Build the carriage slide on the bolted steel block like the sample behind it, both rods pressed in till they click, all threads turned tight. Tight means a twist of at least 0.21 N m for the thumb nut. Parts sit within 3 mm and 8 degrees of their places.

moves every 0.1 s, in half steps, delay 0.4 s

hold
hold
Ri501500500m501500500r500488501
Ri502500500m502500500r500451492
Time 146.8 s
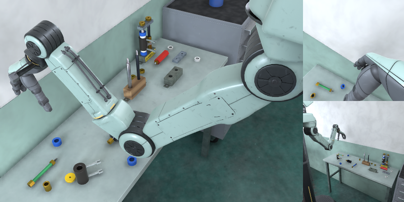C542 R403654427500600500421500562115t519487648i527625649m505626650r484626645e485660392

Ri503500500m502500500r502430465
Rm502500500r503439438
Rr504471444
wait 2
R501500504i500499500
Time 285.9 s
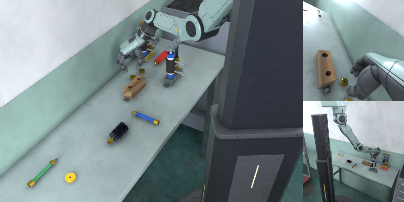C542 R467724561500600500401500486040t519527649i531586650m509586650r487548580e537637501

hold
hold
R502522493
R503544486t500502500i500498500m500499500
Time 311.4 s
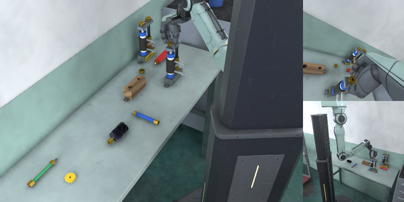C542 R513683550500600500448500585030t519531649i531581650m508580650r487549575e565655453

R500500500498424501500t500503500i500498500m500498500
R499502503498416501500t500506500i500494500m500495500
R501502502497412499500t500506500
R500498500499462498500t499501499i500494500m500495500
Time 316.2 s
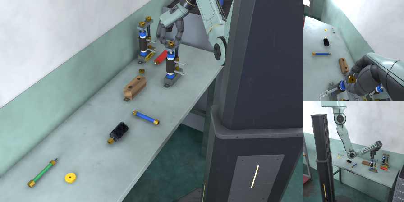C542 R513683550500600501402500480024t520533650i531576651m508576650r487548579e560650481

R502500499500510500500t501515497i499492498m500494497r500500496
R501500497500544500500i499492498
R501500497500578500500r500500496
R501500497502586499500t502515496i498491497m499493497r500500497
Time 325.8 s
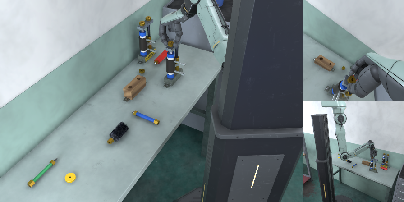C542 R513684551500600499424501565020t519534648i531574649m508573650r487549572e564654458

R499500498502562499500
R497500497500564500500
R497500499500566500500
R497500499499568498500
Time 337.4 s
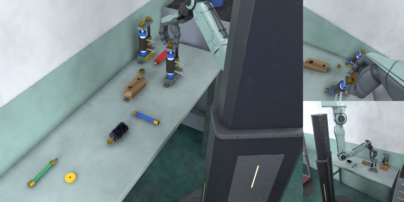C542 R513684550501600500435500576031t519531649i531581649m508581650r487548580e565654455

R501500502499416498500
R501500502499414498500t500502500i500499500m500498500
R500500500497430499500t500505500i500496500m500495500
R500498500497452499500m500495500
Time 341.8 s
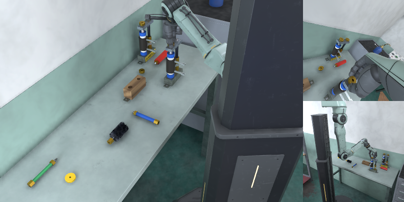C542 R512684551500600501515499599019t515535648i531572650m508575650r487552567e563654455

hold
R502498499500504500500
R502498499500520500500
R501498497500538500500t515532488
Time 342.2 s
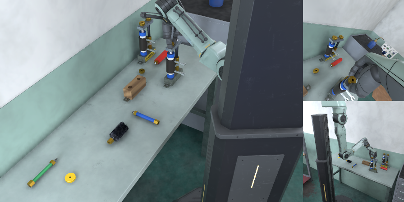C542 R512684551500600500532500595019t515535648i531572650m508575650r487552567e561654458

R499498498500532500500
R500498500498516501500
hold
Rt506530489i496485494
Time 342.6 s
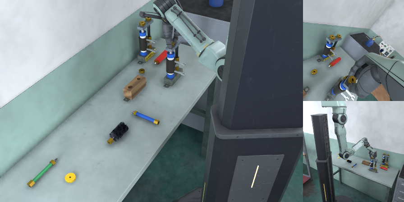C542 R513684550500600500537499593019t515535648i532572650m508574650r487552567e559654459

Rt505526491i497487495m500484493
Rt502511497i499494498m500493497
Rt501500500i500501500m499500500
Rt500499500m500501500
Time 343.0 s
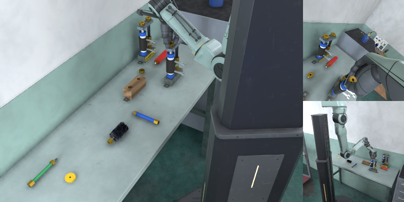C542 R512684551500600500550500587018t523536648i532571649m507575650r487552567e557654462

Ri499501500
R502500499500500500500t501500500i499500500
Rt500498500i500501500m500502500
Rt500495499i500507499m500506499r500499502
Rt498493499i499510499m500508499r500497507
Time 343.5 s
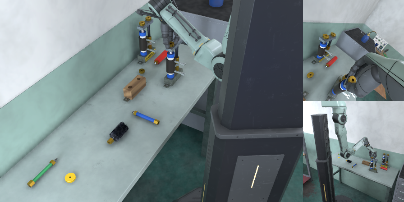C542 R512684550500600500550500587023t522534648i532574650m507577650r487552567e557654462

Rt498495500m501505500r500497508
R500498500t498499501i499504501r500498508
R498484501t498501501r500499506
R496464501500498500500t499499501i500502501m500502500r500500504
R486468508500494500500t499499500r500500503
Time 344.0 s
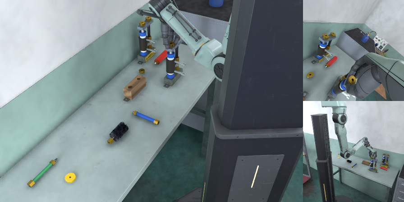C542 R513684550500600500550500587030t522530648i532578649m507580650r487551568e557654462

R471486518500488500500
R458514530500478500500
R446538537500472500500
R442560538500468500500
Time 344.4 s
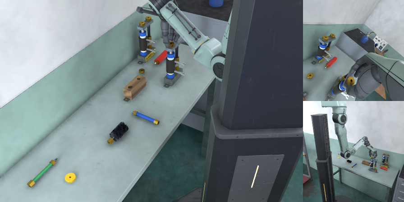C542 R512680550500600500550500587038t520527649i531585650m508584650r487548578e556653463

R442572538501466502500
R446580537501464502500
R449584533501464502500
R452586532501464502500
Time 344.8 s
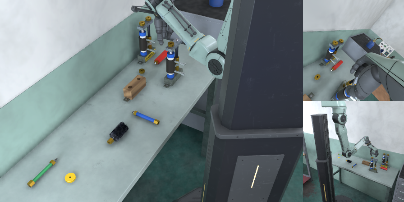C542 R504682556500600500536500593041t519527649i531586650m508586650r487548580e552652467

R455588528503466503500
R462584524503468503500
R469576521501470502500
R478562515501476502500
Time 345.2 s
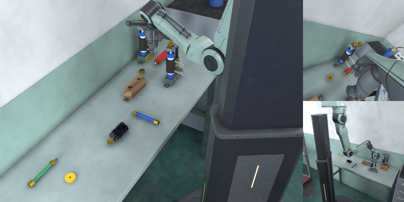C542 R491699564501600499510501599041t519526649i531586650m508586650r487548580e549651471

R485544510501484504500
R493524505501492504500
R498508501
hold
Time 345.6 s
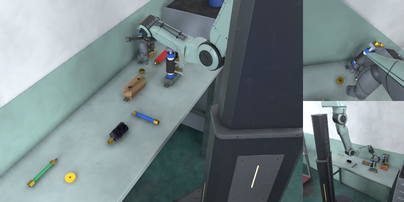C542 R483717570501600499486501599041t519526649i531586650m508586650r487548580e546650476

R500500500502500499500
R500500500
R500500500
hold
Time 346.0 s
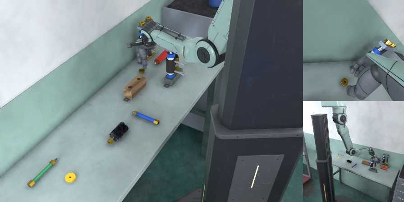C542 R480724571500600499478500598041t519526649i531586650m508586650r487548580e545649478

hold
R493522498
R485546500t500502500i500497500m500498500
R487550499t500501500i500498500m500499500
R493538498t501509499i499495499m500496499r500500499
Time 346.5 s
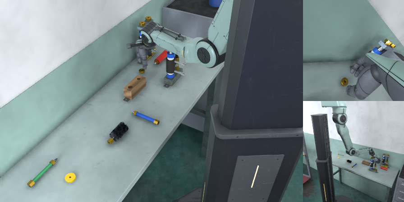C542 R480724571500600500478500598041t519526649i531586650m508586650r487548580e545649477

R497520499t500501500i500497500m500499500r500501500
Rt500503500i500497500m500498500r500501500
Rt501513497i499492498m500493498r500500498
Rt502525493i498487497m499487496r500500496
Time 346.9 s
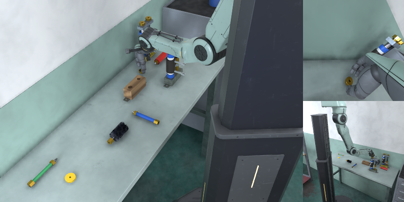C542 R478731571500600500478500598038t520528649i531584650m508585650r487548580e542648480

Rt499497500i500499500m500500501r500499501
R501502502t499497501m500502501r500500502
Rt500504499i500497499m500499499r500500501
R500502500t501514497i499494499m500494498r500500496
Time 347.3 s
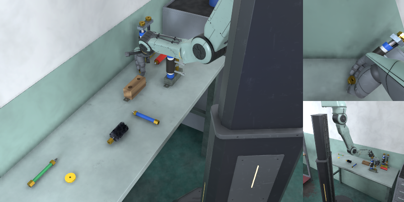C542 R478734571500600500478500598028t520533648i530580650m508581649r487549579e541647481

Rt501516496i499493498m500493498
Rt501511497m500495499r500500496
Rt501511497i499492498m500494498r500500497
R500496500498498501500r500500497
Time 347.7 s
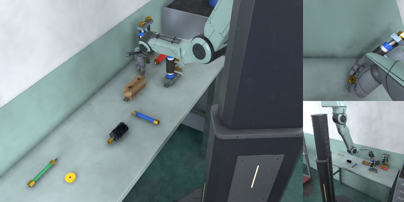C542 R478734571500600500478500598025t520535648i530578650m508580649r487549579e541647481

R502476499t501512497r500501497
R504452500500496500500t501513497m500494498r500501497
R512438497500484500500r500501497
R517430495500472500500t502515496i499491498m500493498r500501497
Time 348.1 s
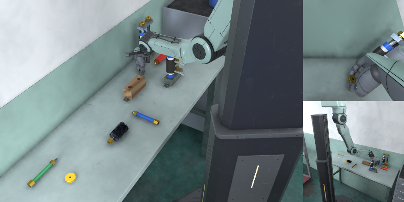C542 R478734571500600500478500598021t519538648i530577649m508578649r487549574e541647481

R524430495500468500500m500492498
R525430497500466500500
R526432496500464500500r500502499
R530434495498464501500
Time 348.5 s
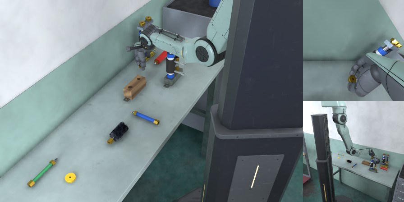C542 R478727571500600500474500597021t519537648i530577650m508578649r487549571e545649478

R532434494498466501500
R535436495499466498500
R538438493499464498500
R540440493497464499500
